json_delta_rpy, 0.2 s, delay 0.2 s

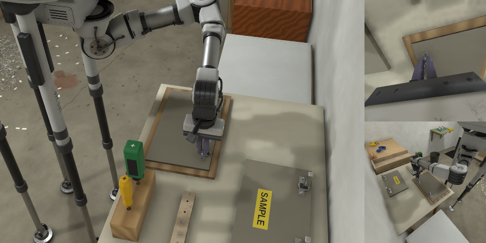R 633 -219 59, 0 0 -100, -100 -1 0, 8. Base. Camera 757 -1049 999, -16 70 -70, 98 22 0

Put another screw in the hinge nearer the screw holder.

{"arm": {"position": {"x": -1.3, "y": -0.1, "z": -9.3}, "grip": 0.00}}
